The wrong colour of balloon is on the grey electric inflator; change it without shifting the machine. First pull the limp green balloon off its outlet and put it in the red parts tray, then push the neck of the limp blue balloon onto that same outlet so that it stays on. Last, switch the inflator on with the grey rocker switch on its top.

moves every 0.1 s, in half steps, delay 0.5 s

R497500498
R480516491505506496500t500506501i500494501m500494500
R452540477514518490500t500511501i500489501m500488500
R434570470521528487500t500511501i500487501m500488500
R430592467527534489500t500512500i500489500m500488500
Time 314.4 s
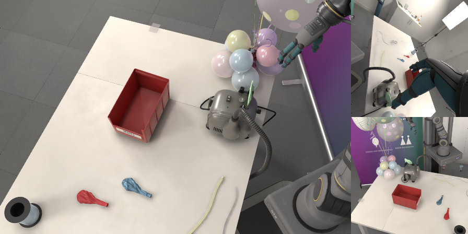C563 R577677387500600500410500456081t513490603i518589604m503590605e606661329

R442612475528538497500t500511500i500489500m500488500
R457624485528540505500t500512500i500490500m500488500
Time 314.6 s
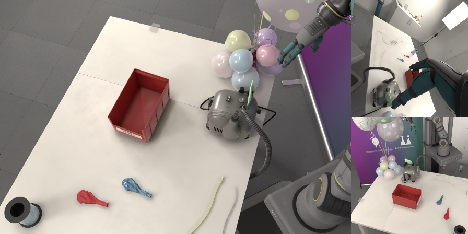C563 R577678387500600500410500456081t513490603i518589604m503589605e606661329

R467632499524540511500t500512500i500489500m500488500
R473636515519540515500t500504500i500499500m500499500
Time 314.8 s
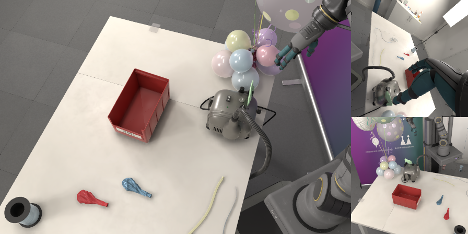C563 R573681386503600503408504460070t513498605i518580606m503581605e605659326

R479634534513540516500t501511498i500492498m500496499
R484630552509540516500t500501500i500496500m500497500
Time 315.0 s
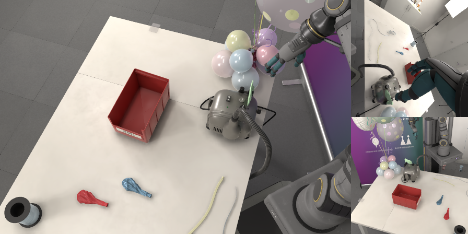C563 R568688383506599510405509469057t513504605i518573606m503574605e602657317

R489618570504540512500t500503500i500496500m500495500
R494606588500540507500t501511498i500493499m500496499
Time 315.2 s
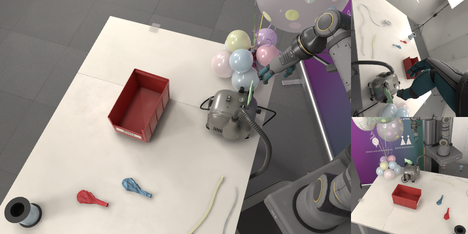C563 R564698382506598517402509480043t513511605i518567606m503567605e599656308

R500586607498540503500t502528490i499482494m500491497
R505566622497540501500t500503500i500497500m500498500
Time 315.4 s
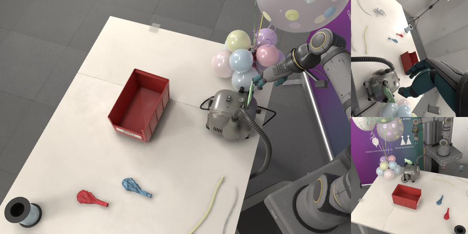C563 R562709384504598521401506491037t513515605i518564606m503564605e598656303

R505542607498532499500t499490503i500507502m500502502e523520598
R504524573m500504502
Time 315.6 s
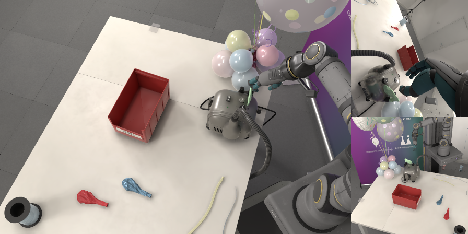C563 R561719388502597522400502502030t513518604i518560605m503562605e598656304

hold
R498502513502504501500
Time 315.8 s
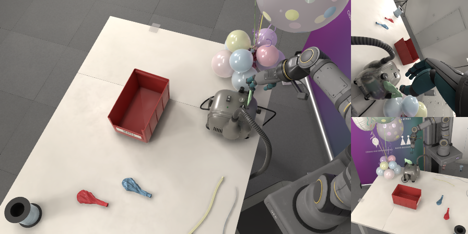C563 R561727395503598522401500513020t513524603i518556604m503559604e600656309

R498500503
hold
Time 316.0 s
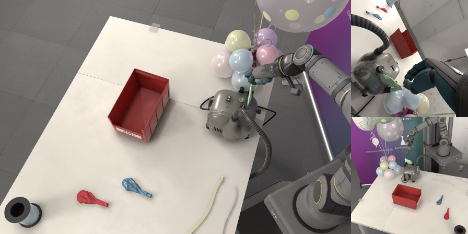C563 R561731402504598520402500520003t514536600i517548602m503555603e601657318

hold
hold
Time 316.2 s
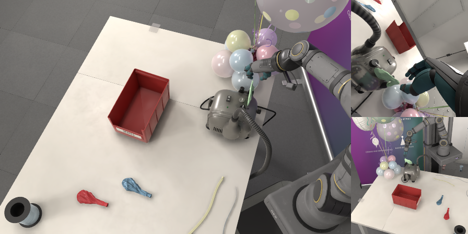C563 R562734410506598519404501528024t513522605i517558605m503559606e603659325

R498498499
R497496498
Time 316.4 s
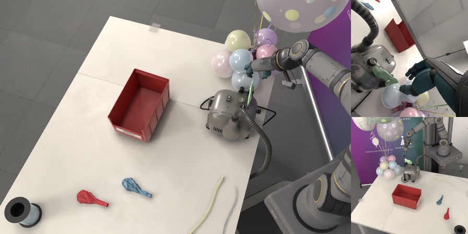C563 R562734411506598519404501529026t513520605i517559605m503559606e603659326

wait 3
R498506499
R497534498
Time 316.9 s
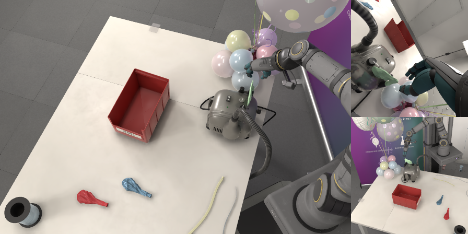C563 R562734411506598520404500529027t513520605i517559605m503559606e603659326

R496564495
R496580495
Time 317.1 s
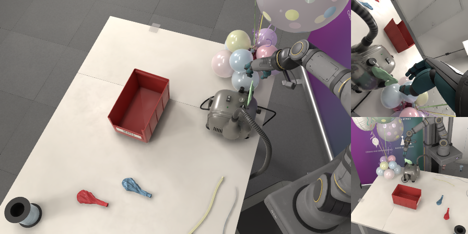C563 R562734411506598520404500529027t513520605i517559605m503559606e603659326

R496580495
R498574496
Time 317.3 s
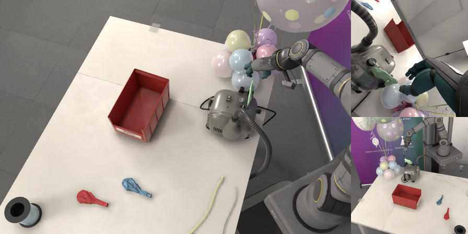C563 R562734411506598520404500529027t513520605i517559605m503559606e603659326

R498566496
R499546497
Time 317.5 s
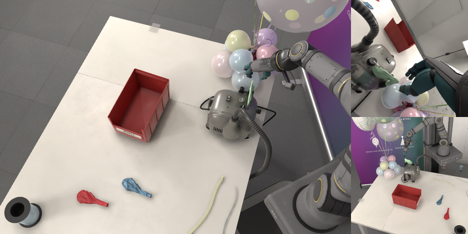C563 R562736411506598520404500529027t513520605i517559605m503559606e604659326

hold
R498510499
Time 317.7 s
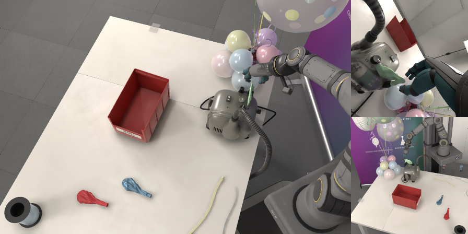C563 R562743410506598519404500529027t513520605i517559605m503559606e604660329

hold
hold
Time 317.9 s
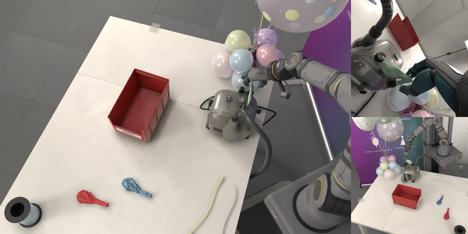C563 R562749410506598519404500529027t513520605i517559605m503559606e605661332

R498500499t500505500i500497500m500497500
Rt500507500i500495500m500494500
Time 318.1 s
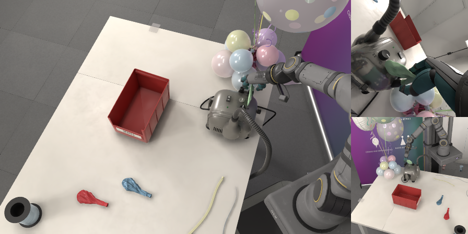C563 R562752410506598520404500529027t513520605i517559605m503559606e605662334

Ri500495500
Rt500506500i500494500m500494500
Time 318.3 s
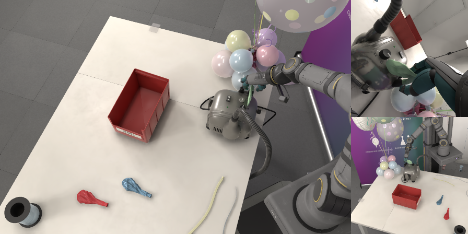C563 R562753410506598520404500529027t513520605i517559605m503559606e606663334

Rt500506500i500494500m500494500
Rt500506500i500494500m500494500
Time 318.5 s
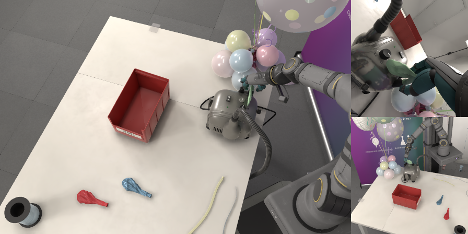C563 R562753410506598520404500529026t513520605i517559605m503559606e606663335

Rt500501500i500494500m500499500
Rt500505498i500497499m500497498
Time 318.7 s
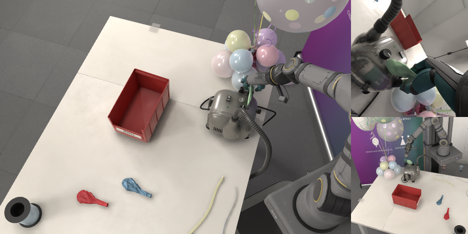C563 R562753410506598520404500529018t513524605i517556605m503555606e606663335

Rt501512495i500494497m500495497
Rt502518493i499490495m500494497
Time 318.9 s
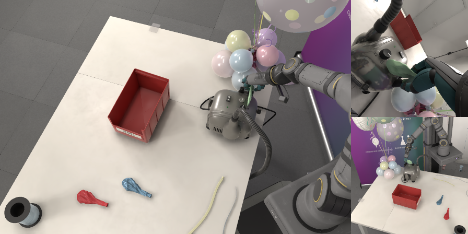C563 R562753410506598520404500529012t513527605i517552606m503552606e606663335

Rt501518493m501494497
Rt500512496i500493498m501495498
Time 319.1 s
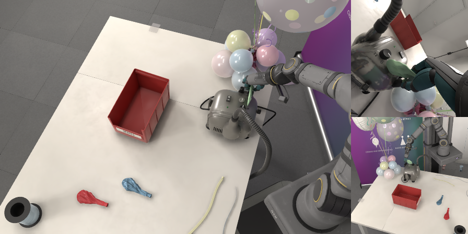C563 R562753410506598520404500529009t513529606i518550606m503550606e606663335

Rt500511496i500494498
hold
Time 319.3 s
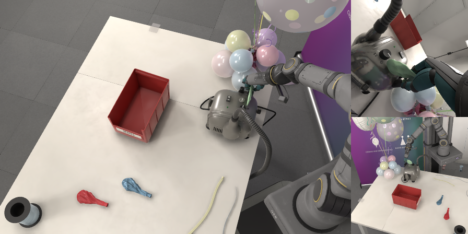C563 R562753410506598520404500529008t513529605i518549606m503550606e606663335

hold
R498490499
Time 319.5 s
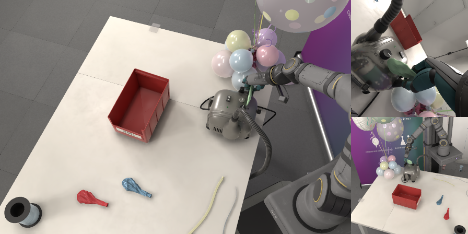C563 R562753410506598519404500529006t513530604i517549605m503550605e606663335

R498480499
R498468499
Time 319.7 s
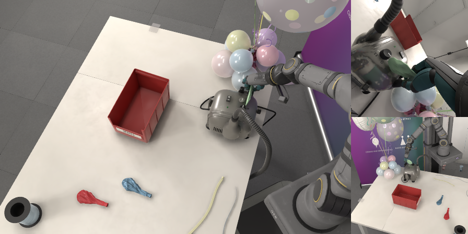C563 R562753410506598520404500529007t513530604i518549605m504550606e606663335

R498458499
R498438499
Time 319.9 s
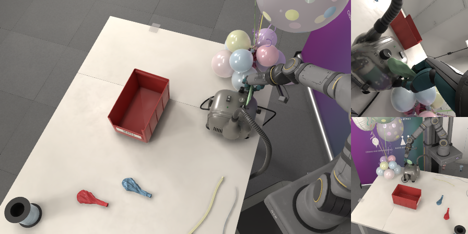C563 R562753410506598520404500529007t513530604i518549605m504550606e606663335

R498426499
R498438499
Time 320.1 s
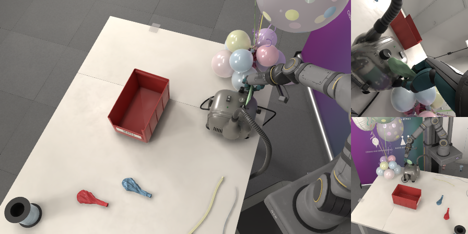C563 R562753410506598520404500529007t513530604i518549605m504550606e606663335

hold
R498484499
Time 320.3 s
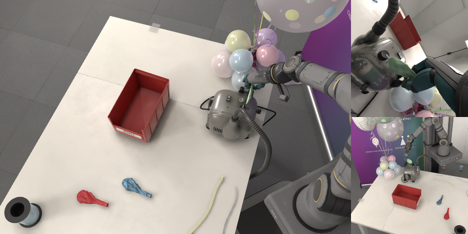C563 R562750410506598520404500529007t513530604i518549605m504550606e605662333

hold
hold
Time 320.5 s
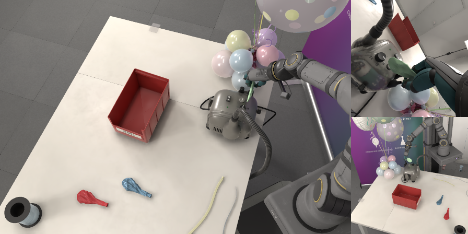C563 R562746410506598520404500529007t513530604i518549605m504550606e605661331

hold
R453498487498510503500
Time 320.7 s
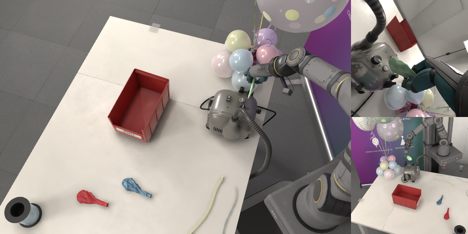C563 R562741410506598520404500529007t513530604i518549605m504550606e604660328

R408496479496520507500
R369494472493526510500
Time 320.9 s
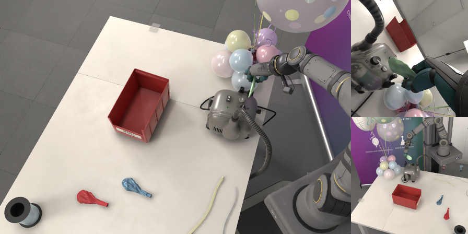C563 R562740410506598520404500529007t513530604i518549605m504550606e603660328

R355490475493526514500
R351488481493520514500
R349486487493516514500t501512496m500494497
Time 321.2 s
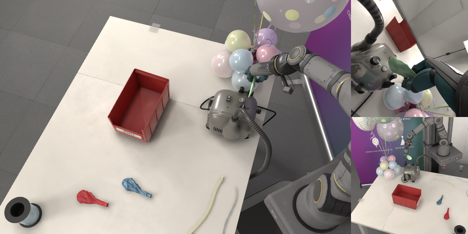C563 R562739410506598520404500529007t513530604i518549605m504550606e603660327

R346486492491512513500t501514495i499492497m500493497
R346490499492508512500t501515495i499491497
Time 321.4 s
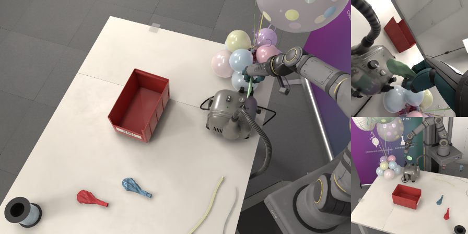C563 R557739409506598518406499533007t513530604i518549605m504550606e602660327

R346496502493506510500t501516494
R347500505496504507500
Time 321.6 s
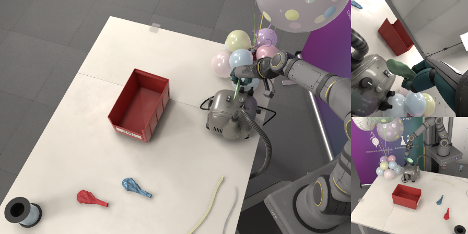C563 R546739407504599516408497540007t513530604i518549605m504550606e600660327

R346506507497504505500
R346512507499504504500
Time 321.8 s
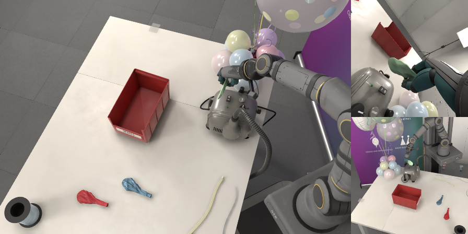C563 R534738405501599513410495544007t513530604i518549605m504550606e596661329

R347520505502506504500
R348524503504508505500
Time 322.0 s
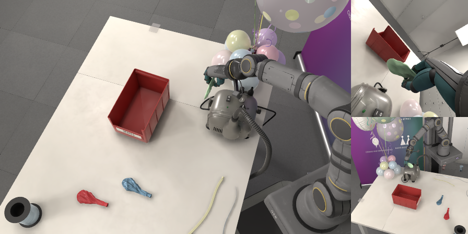C563 R522737405498599511412493547006t513530604i517548605m503550605e592663333

R349528499504510508500
R354534495504510512500
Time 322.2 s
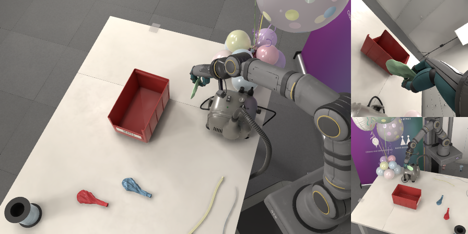C563 R510737406496600509413492548006t513530604i517548605m503550605e586666336

R370550492503510514500
R392568492502510516500
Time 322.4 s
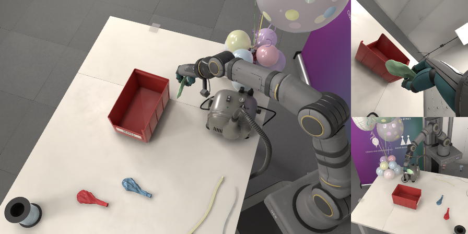C563 R498737406495600508413492549006t513530604i517548605m503550605e578671339

R426586496
R454600500
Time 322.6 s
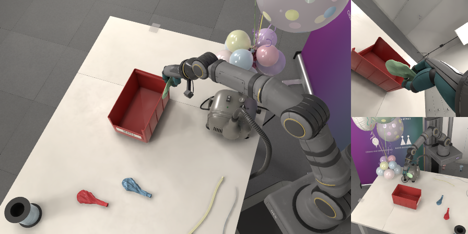C563 R487739407495600508414491551006t513530604i517548605m503550605e570677341

R475608505499502504500
R487610505
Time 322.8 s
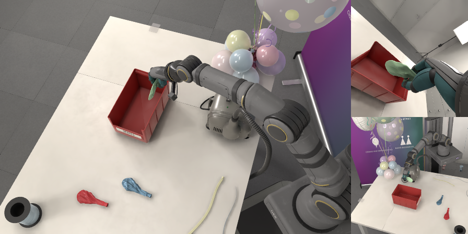C563 R475741407493599509416489553006t513530604i517548605m503550605e562685342

R491610506t500511497i500495498m501495498
R492604504
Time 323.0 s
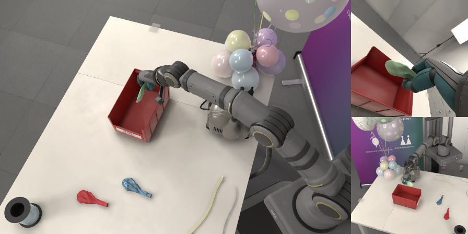C563 R467744406490599510417486555006t513530604i517548605m503550605e555694342

R495578504t500511496
Rt500512496
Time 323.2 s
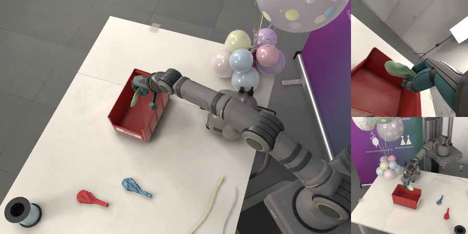C563 R461753406487599510419484556006t513530604i517548605m503550605e552701342

hold
hold
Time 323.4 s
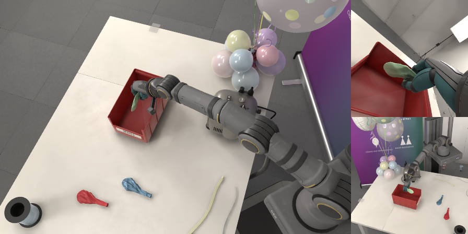C563 R459762406487599510419484557006t513530604i517548605m503550605e551707343

hold
hold
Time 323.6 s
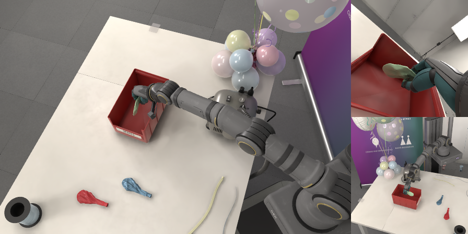C563 R459770407486599509419483557007t513530605i518548605m504550605e550713344

Rt500506498i500497499m500497499
Rt501500500i500499500m500499500
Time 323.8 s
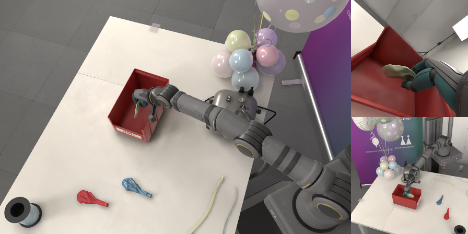C563 R458775407486599510419483557007t513530605i518548605m504550605e549717344

Rt500499500i500501500m500501500
Rt500499500i500502500m500502500
